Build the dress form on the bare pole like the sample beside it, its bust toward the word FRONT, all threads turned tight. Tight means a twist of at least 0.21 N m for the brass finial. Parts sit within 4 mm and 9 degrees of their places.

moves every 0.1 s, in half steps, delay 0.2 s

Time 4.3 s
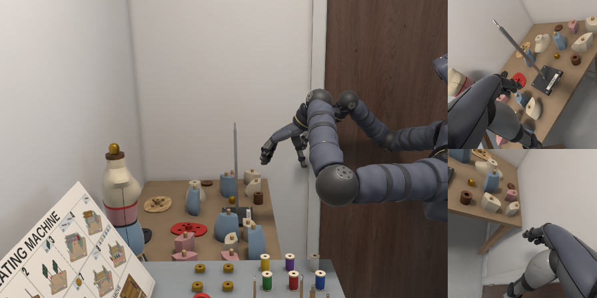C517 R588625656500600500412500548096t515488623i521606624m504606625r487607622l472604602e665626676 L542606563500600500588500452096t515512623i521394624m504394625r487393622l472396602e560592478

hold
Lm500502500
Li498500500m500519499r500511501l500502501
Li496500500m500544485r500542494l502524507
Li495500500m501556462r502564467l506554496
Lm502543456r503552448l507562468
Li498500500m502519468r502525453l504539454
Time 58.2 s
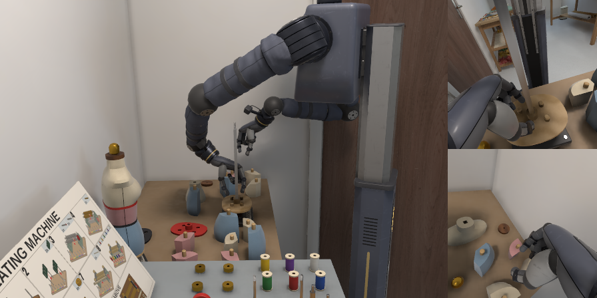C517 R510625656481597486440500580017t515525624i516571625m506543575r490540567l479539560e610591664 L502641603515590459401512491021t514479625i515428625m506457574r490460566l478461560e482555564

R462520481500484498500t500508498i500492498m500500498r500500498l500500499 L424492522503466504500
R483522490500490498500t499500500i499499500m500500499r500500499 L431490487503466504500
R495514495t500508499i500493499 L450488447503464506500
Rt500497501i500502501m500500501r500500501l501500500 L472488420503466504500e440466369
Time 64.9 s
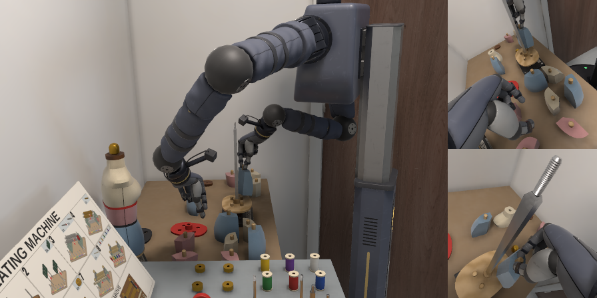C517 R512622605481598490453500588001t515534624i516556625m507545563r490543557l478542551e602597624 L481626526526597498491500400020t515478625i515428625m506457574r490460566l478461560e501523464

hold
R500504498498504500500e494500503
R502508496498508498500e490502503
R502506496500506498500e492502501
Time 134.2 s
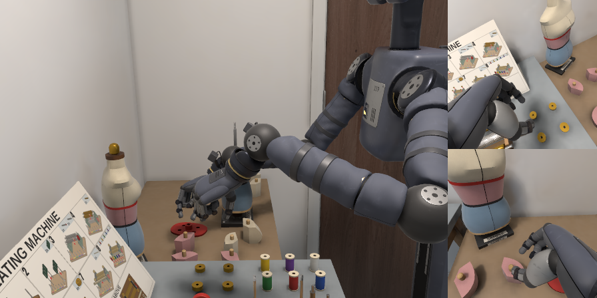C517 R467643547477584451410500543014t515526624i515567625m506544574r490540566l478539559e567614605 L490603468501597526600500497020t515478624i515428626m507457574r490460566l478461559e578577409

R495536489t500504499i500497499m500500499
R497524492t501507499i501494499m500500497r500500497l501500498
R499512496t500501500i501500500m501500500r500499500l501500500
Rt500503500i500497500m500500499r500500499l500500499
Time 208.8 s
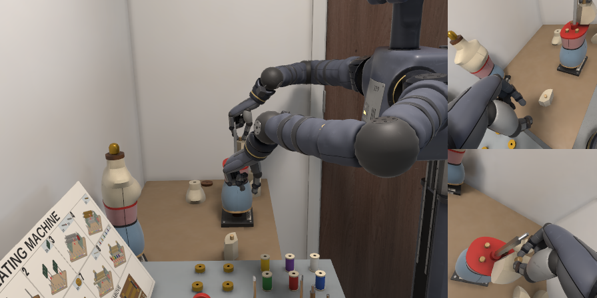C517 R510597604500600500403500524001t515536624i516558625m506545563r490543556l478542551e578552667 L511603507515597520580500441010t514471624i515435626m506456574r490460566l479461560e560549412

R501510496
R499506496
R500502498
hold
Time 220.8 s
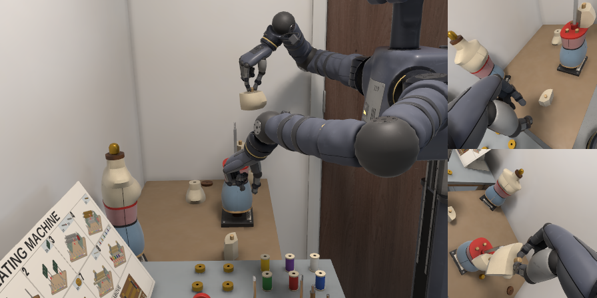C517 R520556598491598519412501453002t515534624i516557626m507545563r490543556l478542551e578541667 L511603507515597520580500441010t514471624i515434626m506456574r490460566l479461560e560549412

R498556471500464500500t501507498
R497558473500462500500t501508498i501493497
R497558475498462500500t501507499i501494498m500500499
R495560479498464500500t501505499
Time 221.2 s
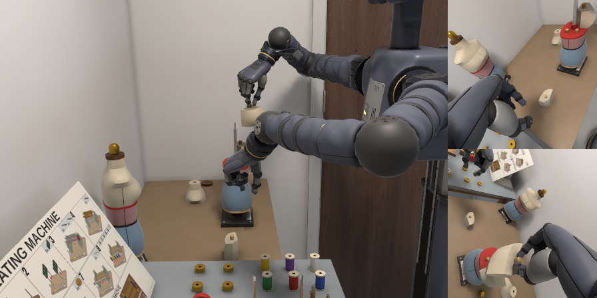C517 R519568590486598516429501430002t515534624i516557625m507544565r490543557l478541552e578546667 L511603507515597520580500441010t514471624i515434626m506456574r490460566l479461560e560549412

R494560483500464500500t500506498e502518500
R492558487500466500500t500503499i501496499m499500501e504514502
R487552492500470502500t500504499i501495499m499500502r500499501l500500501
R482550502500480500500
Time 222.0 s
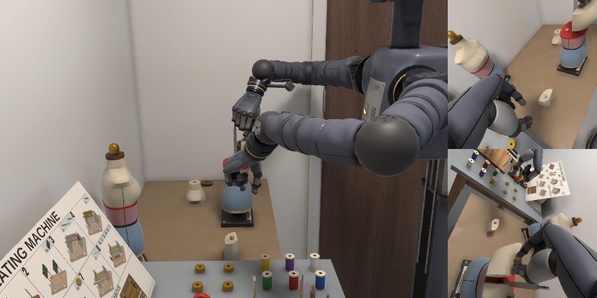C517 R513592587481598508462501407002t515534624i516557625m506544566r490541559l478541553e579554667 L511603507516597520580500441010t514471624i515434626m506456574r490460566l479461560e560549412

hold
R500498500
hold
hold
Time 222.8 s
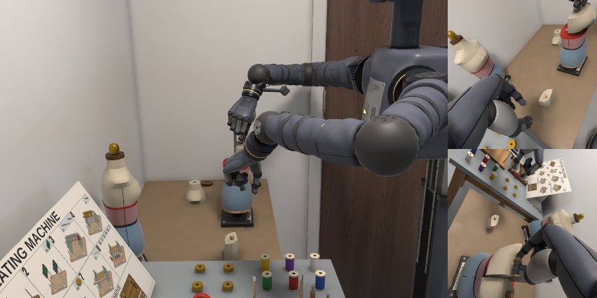C517 R511594588481598508463500407002t515533624i516557626m506544568r490541560l479540554e580554667 L511603507515597520580500441010t514471624i515434626m506456574r490460566l479461560e560549412

R502510502
R500512498498500500500
R498512500
R493512505
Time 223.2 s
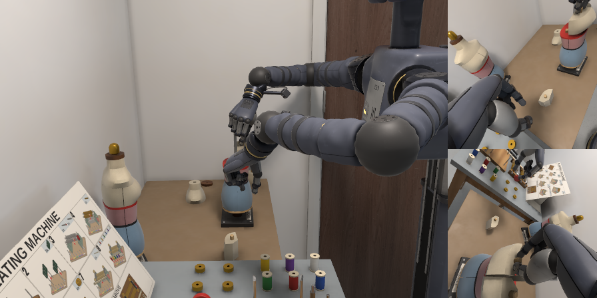C517 R512596589479598505464497407002t515533624i516557626m506544568r490541560l479540554e581555668 L511603507515597520580500441010t514471624i515434626m506456574r490460566l479461560e560549412

R491510509
R493506505
hold
R500500500
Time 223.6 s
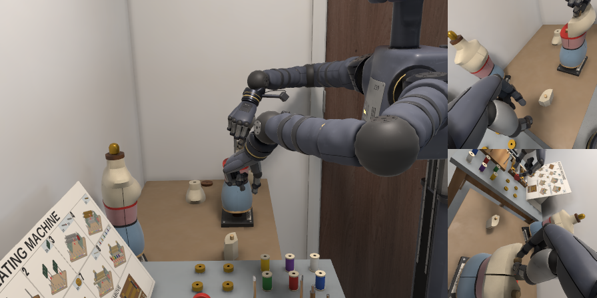C517 R510599590479598504464497407002t515533624i516557626m506544568r490541560l479540554e581555668 L511603507515597520580500441010t514471624i515434626m506456574r490460566l479461560e560549412

hold
Ri500497499r500500501l500500501
Rt500501500i500499500r500500501l500500501
Rt500499500i500501500r500500499l500500499
Rt500498500i500502500r500500499l500500499
Rt500496500i500503500
Rt500495500i499505500
R500498500t500494500i499507500m500500502r500500502l500500502
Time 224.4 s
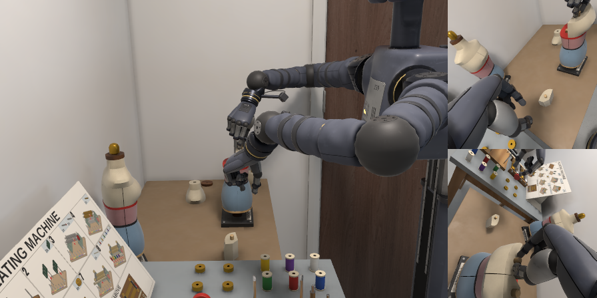C517 R510599590479598504464497407005t515532624i516558626m506544568r490541559l478540554e581555668 L511603507515597520580500441010t514471624i515434626m506456574r490460566l479461560e560549412

Rt500494500m500499504r500500503
Rt500498500r500500504
R500500500t501502501m500499504l500500502
Rm500500502r500500502
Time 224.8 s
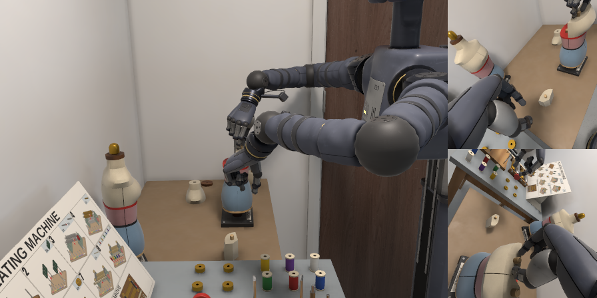C517 R510599590479598504464497407014t515525624i515565626m506544571r490541562l478540556e581555668 L511603507515597520580500441010t514471624i515434626m506456574r490460566l479461560e560549412

R500496500t500503500m500500502r500500502
R500490500l500500502
R500484500
R500480500r500499501
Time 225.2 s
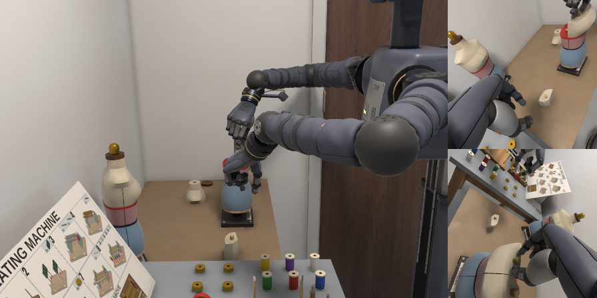C517 R510598590479598504464497407011t515529624i515565626m506543574r490541565l478540557e581555668 L511603507515597520580500441010t514471624i515434626m506456574r490460566l479461560e560549412

R500486500l501500501
hold
hold
R505478493l500499501
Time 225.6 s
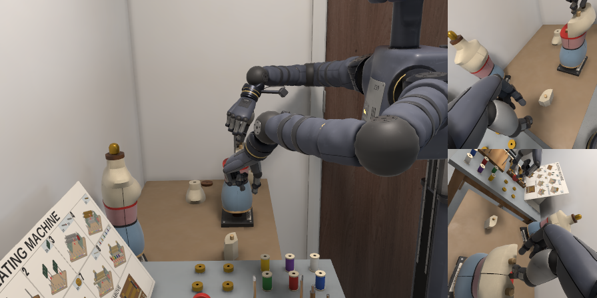C517 R510595590479598504464497407010t515529624i515565626m506543574r490540566l479540559e581554668 L511603507515597520580500441010t514471624i515434626m506456574r490460566l479461560e560549412

R509462479500502500500
R505474448500506500500
R498500421502512498500
R491528410502514500500e425516458
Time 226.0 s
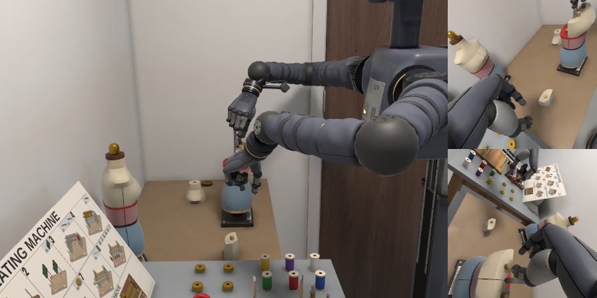C517 R511590585480598505462496408010t515529624i515565626m506543574r490540566l478539560e577554666 L511603508515597520580500441010t514471624i515435626m506456574r490460566l479461560e560549412

R487552414502514500500
R486564420500514500500
R485570426500514500500
R485572427500514500500
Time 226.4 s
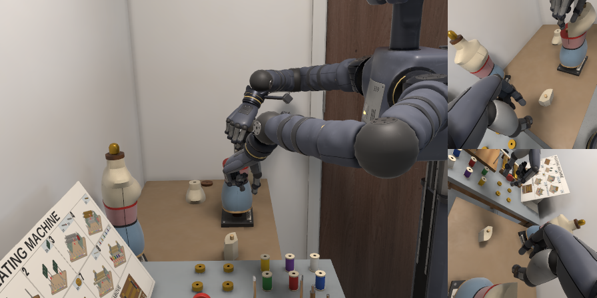C517 R508599566481598508452498412010t515529624i515565626m506543574r490540566l478539560e561560656 L511603507515597520580500441010t514471624i515434626m506456574r490460566l479461560e560549412

R485572427500514500500
R485572427502516500500
R485574427502516500500
R487574432500514500500
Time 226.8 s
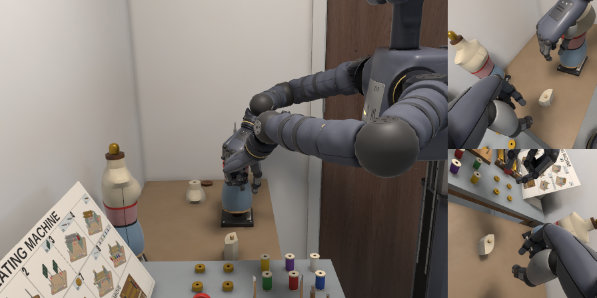C517 R505615550483598511443499418010t515529624i515565626m506543574r490540566l478539560e551572641 L511603507515597520580500441010t514471624i515435626m506456574r490460566l479461560e560549412

R488572440500512500500
R488564452502510500500
R490556464502510500500
R493542479e499520474
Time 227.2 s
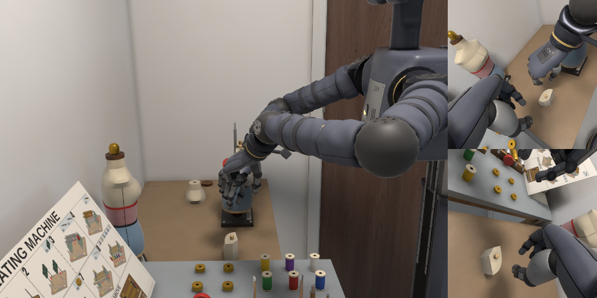C517 R502631536485598514435501424010t515529624i515565626m506543574r490540566l478539560e546583627 L511603507515597520580500441010t514471624i515435626m506456574r490460566l479461560e560549412

R497528492500504502500e502510488
R500514498
R500506502
hold
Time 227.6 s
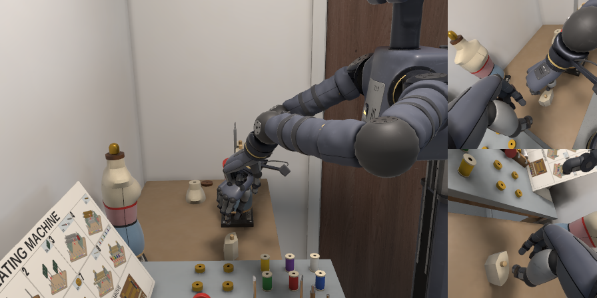C517 R501638533485598515432500426010t515529624i515565626m506543574r490540566l478539560e546586622 L511603507515597520580500441010t514471624i515434626m506456574r490460566l479461560e560549412

hold
R498520502
R498540502
R498550504
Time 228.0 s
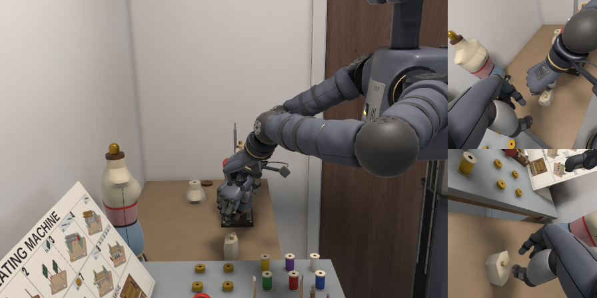C517 R501640534484598515432500426010t515529624i515565626m506543574r490540566l478539560e547587622 L511603507515597520580500441010t514471624i515434626m506456574r490460566l479461560e560549412

R495548505
R496538503
R500526502
R500512500
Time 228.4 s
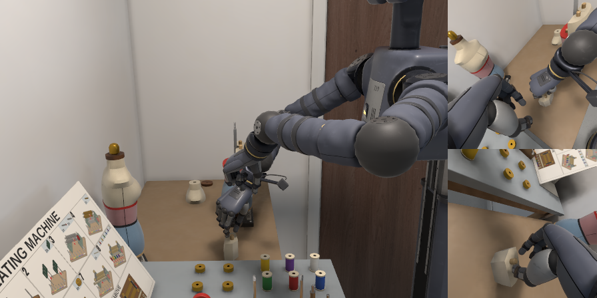C517 R500650535485598515432500426010t515529624i515565626m506543574r490540566l478539560e549591621 L511603507515597520580500441010t514471624i515435626m506456574r490460566l479461560e560549412

hold
hold
Rt500503500i500495500
Rt500504500i500494500
Rt500504500i501493500
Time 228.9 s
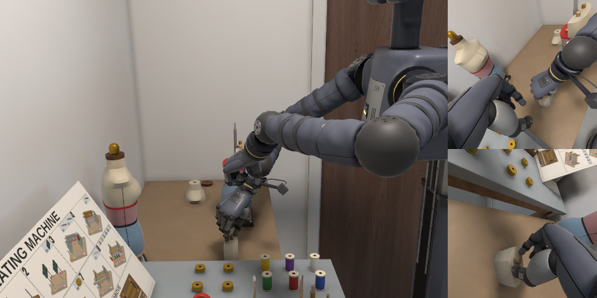C517 R500651535484598514432500426010t515529624i515565626m506543574r490540566l478539560e549591621 L511603507515597520580500441010t514471624i515434626m506456574r490460566l479461560e560549412

Rt500504500i501492499
R500502502t500499500i501492499
Ri501493500
Rt500502499i500498499
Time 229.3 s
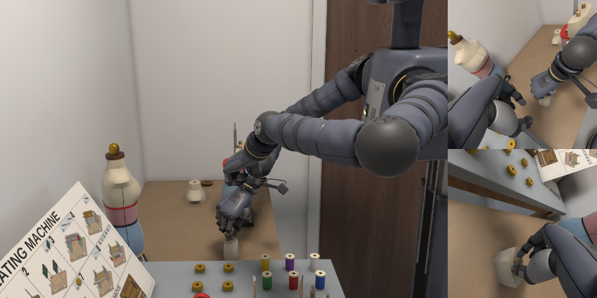C517 R500651535484598514432500426003t515532625i516557626m506543574r490540566l478539560e549591621 L511603507515597520580500441010t514471624i515434626m506456574r490460566l479461560e560549412

Rt501509498i501496498m500500499r500500499l501500499
Rt501512497i501493497m500500497r500500497l501500497
hold
Ri501492497m500500497r500500497l501500497
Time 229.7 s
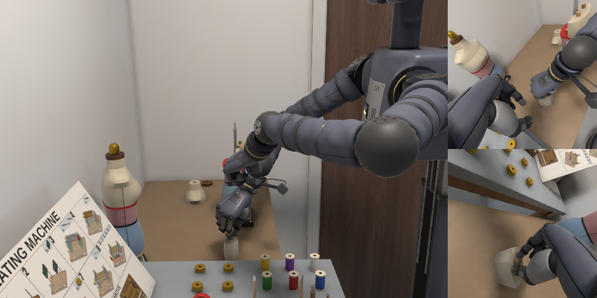C517 R500651535484598514432500426002t515533624i516556625m506543573r490540565l479539559e549591621 L511603507515597520580500441010t514471624i515434626m506456574r490460566l479461560e560549412

Rt501509498m500500497r500500497l501500497
Rm500500497
R500496500m500500497r500500497l500500498
R500476502m500500497r500500497l500500498
R497448506t501507498i501494498m500500497l500501498
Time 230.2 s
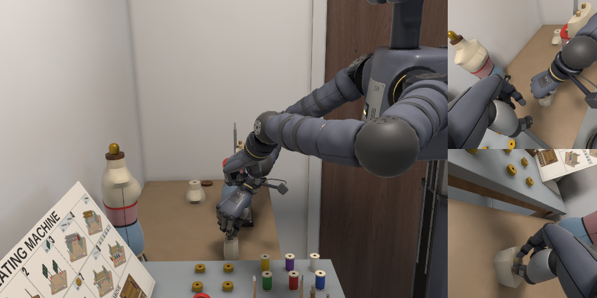C517 R500651535485598515432500426001t515533624i516556625m506544568r491540560l479539555e549591621 L511603507515597520580500441010t514471624i515434626m506456574r490460566l479461560e560549412

R489424521500502500500t501504499i501496499m500500497r499501499e484458526
R483410538500504500500m500500499r499502500l500501500e485448536
R479406552500506500500t501505499m500500501e492446543
R476412559500506498500i501494498
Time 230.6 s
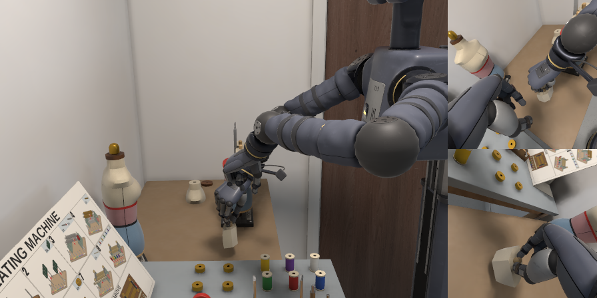C517 R498636539484598515431500427002t515533624i516556626m506544565r490540558l479540553e547584627 L511603507515597520580500441010t514471624i515435626m506456574r490460566l479461560e560549412

R474414561500506498500t501507498i501493497m500501500
R474414561500504500500i501492497m500501499r500501499l500501499
R474414563500504500500t501508497i501492497m500501498
R473416565500506500500m500500498r500501498l500501498
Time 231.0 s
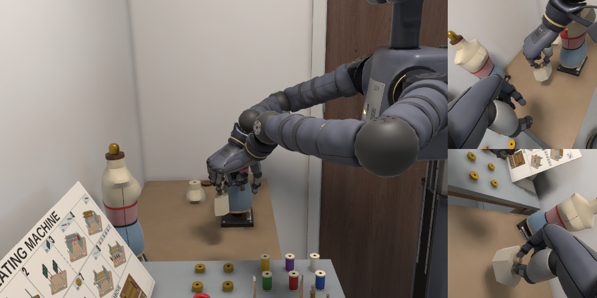C517 R492617553485598515428500430002t515534624i516556625m506545566r490541558l478541553e548572637 L511603507516597520580500441010t514471624i515434626m506456574r490460566l479461560e560549412

R477420570500506500500m500500498r500501498
R482424576500506500500m500500498
R489436585500506498500e532456549
R496448592500504498500
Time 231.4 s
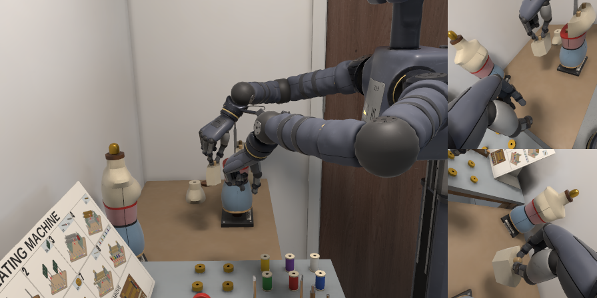C517 R487599568486598516425500434002t515534624i516556625m507545564r490543556l478541551e552563646 L511603507516597520580500441010t514471624i515434626m506456574r490460566l479461560e560549412

R505464601500504500500
R515478605500506500500
R523492604500506500500
R530502597500504500500
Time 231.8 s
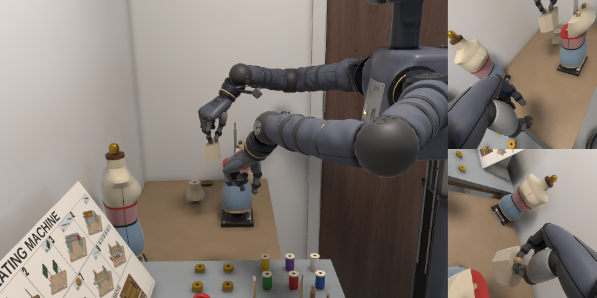C517 R488590590487598516423500436002t515534624i516556625m507545563r490543556l478541551e564557658 L511603507516597520580500441010t514471624i515434626m506456574r490460566l479461560e560549412

R541510572502504500500
R545514542
R537514511t500506499i501493498
R525512491t500504500i500495499m500500501r500500501l501500501
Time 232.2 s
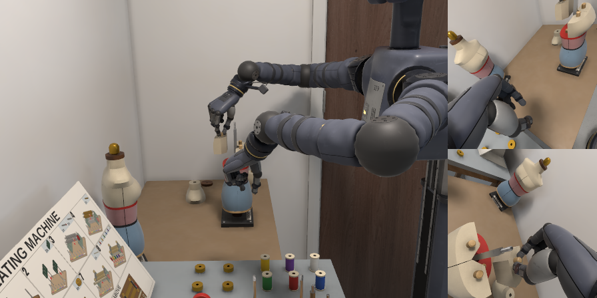C517 R497592606487598517421500439002t515534624i516556625m507545563r490543556l478541551e579555667 L511603508516597520580500441010t514471624i515434626m506456574r490460566l479461560e560549412

R511506489500500498500i500496499m500499503r500499502l501499502
Rt500504499m500499504r500499503
Rl500499502
hold
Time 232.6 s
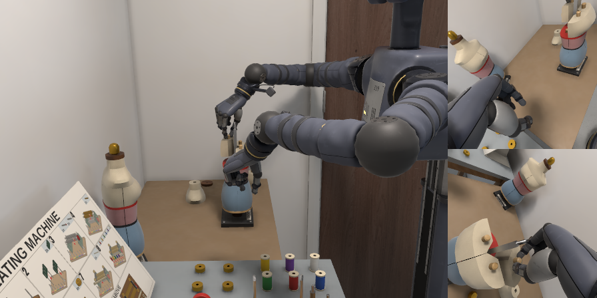C517 R500594605487598517421500439002t515533625i516556626m507544565r490542558l479541553e581555668 L511603507516597520580500441010t514471624i515434626m506456574r490460566l479461560e560549412

R502500500
R504502497500496500500
R507506495500492498500
R505504495
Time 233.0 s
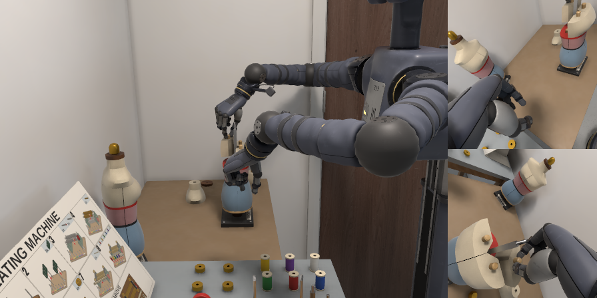C517 R500594605487598517422500438002t515533624i516556626m507544567r490542559l478540554e581555668 L511603507515597520580500441010t514471624i515434626m506456574r490460566l479461560e560549412

R502500498500498500500
hold
R500500500
hold
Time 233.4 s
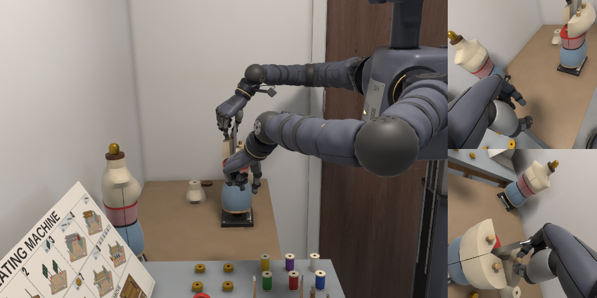C517 R501594604487598517424501436002t515533624i516556626m507544567r490542559l478540554e581555668 L511603507515597520580500441010t514471624i515434626m506456574r490460566l479461560e560549412

R498502500
R496504499
R498506500
R500508500
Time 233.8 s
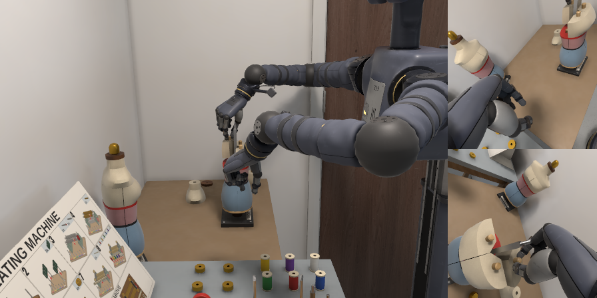C517 R500595604487598516424501436002t515533624i516556626m507544567r490542559l478540554e581555668 L511603507515597520580500441010t514471624i515434626m506456574r490460566l479461560e560549412

R500510500
R502510500
R504512497
R505512493
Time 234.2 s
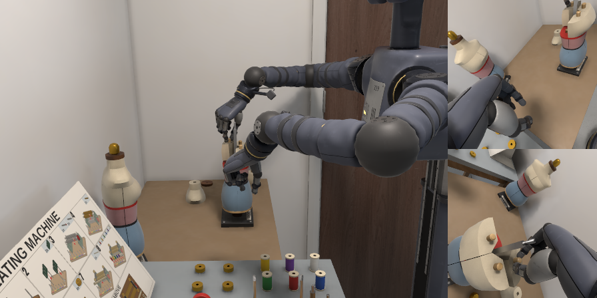C517 R500597604487598516424501436002t515533624i516556626m507544567r490542559l478540554e581556668 L511603507515597520580500441010t514471624i515435626m506456574r490460566l479461560e560549412

hold
R502502498
hold
hold
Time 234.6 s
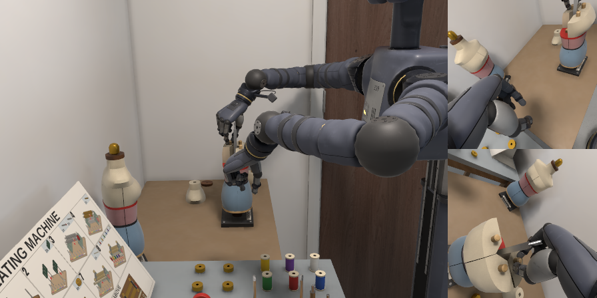C517 R501599603487598516424501436002t515533624i516556626m507544567r490542559l478540554e581556668 L511603507515597520580500441010t514471624i515434626m506456574r490460566l479461560e560549412

Rt500503499i500497499m500500501r500500501l500500501
Rt500501500i500499500l500500501
Rt500499500i500501500m500500499r500500499l500500499
Rt500498500i500502500m500500499r500500499l500500499
Rt500497500i499504500
Rt500496500i499505500
Ri499509500m500499503r500500502l501499502
Rt500499500i499509500m500498504r500500503l501499504
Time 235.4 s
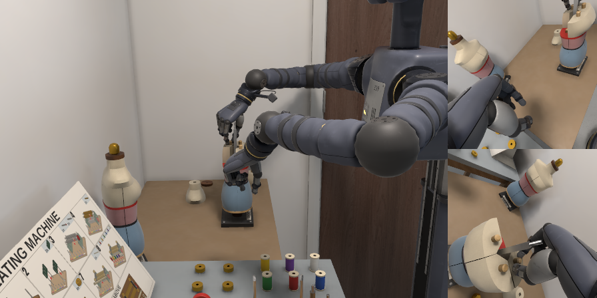C517 R501599603487598516424501436006t515530625i516558625m507544567r490542559l478540554e581556668 L511603507515597520580500441010t514471624i515435626m506456574r490460566l479461560e560549412

Ri499508500m500498504r500500504
Ri499505500m500499503l500500504
R500498500r500500502l500500502
R500494500m500501502r500500502l500500502
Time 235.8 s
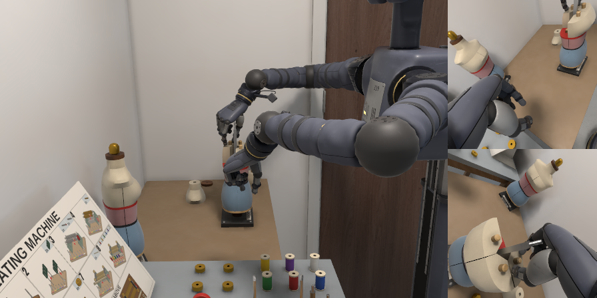C517 R501599603487598516424501436011t515528625i515567625m507542571r490542563l479539557e581556668 L511603507515597520580500441010t514471624i515434626m506456574r490460566l479461560e560549412

R500490500i500498500
R500484500i500497500r500499501
R500480500i500496500m499501501r500499501
Rm499501501
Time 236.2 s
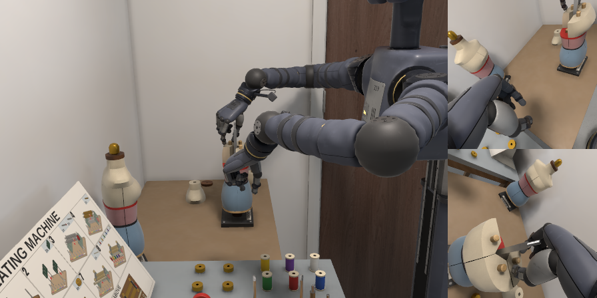C517 R501597603487598516424501436012t515528625i515568625m507543573r490541565l478539560e581556668 L511603507515597520580500441010t514471624i515434626m506456574r490460566l479461560e560549412

R500496498
Ri500499500
R500498500m500500501
hold
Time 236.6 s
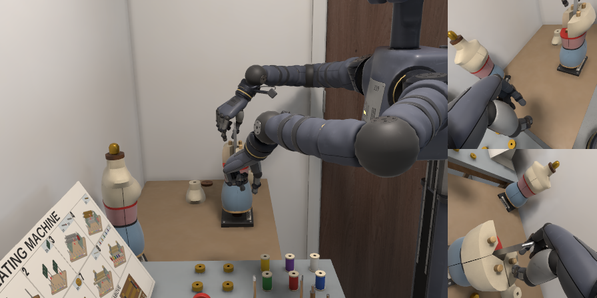C517 R501595603487598516424501436011t515528625i515565625m506543574r490541566l478539560e581555668 L511603507515597520580500441010t514471624i515434626m506456574r490460566l479461560e560549412

Re498510498
Re497528494
Re497538492
Re499548490
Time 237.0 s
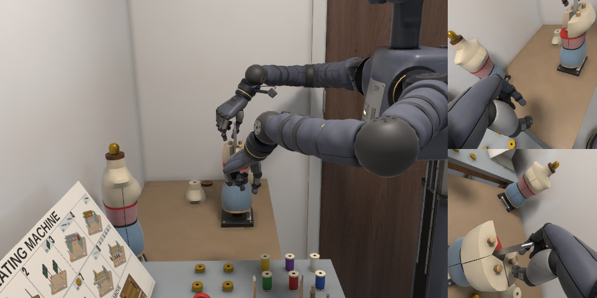C517 R501595603487598516423501436011t515528625i515565625m506543574r490541566l478539560e581558667 L511603507515597520580500441010t514471624i515434626m506456574r490460566l479461560e560549412

Re496550485
Re496552483
Re493556477
Re491560473
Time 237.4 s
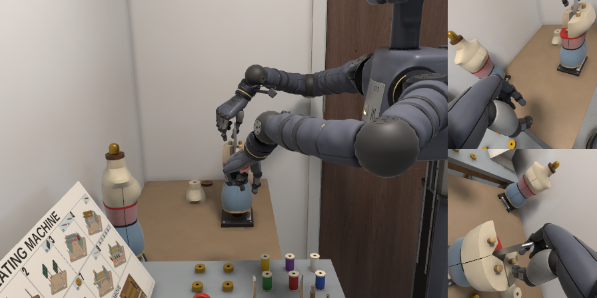C517 R501595603487598516423501436011t515528625i515565625m506543574r490541566l478539560e580569664 L511603507515597520580500441010t514471624i515435626m506456574r490460566l479461560e560549412

Re492562469
Re489566460
Re486568452
Re485566448
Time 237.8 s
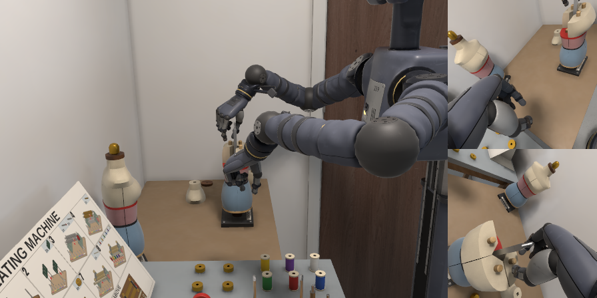C517 R501595603487598516424501436011t515528625i515565625m506543574r490541566l478539560e579583658 L511603507515597520580500441010t514471624i515434626m506456574r490460566l479461560e560549412

R500500500502500500500e483564441
Re480562435
Re479558429
Re480552425
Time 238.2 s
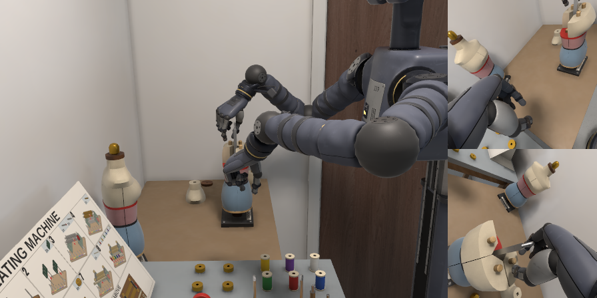C517 R501595603487598516424501436011t515528625i515565625m506543574r490541566l478539560e575597645 L511603507515597520580500441010t514471624i515435626m506456574r490460566l479461560e560549412

Re485534444
hold
hold
hold
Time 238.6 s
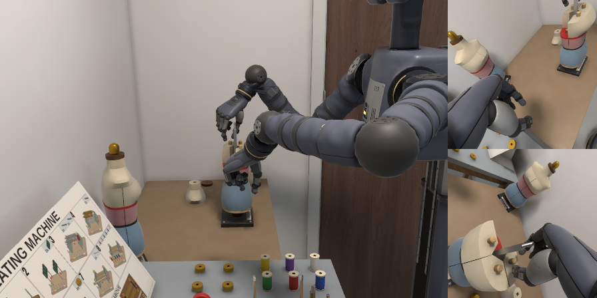C517 R501595603487598517424501436011t515528625i515565625m506543574r490541566l478539560e573605633 L511603507515597520580500441010t514471624i515435626m506456574r490460566l479461560e560549412

R503484508e496484518
R503472523500504498500e499468540
R501496551502510498500e526464562
R498530576502516496500e549480557
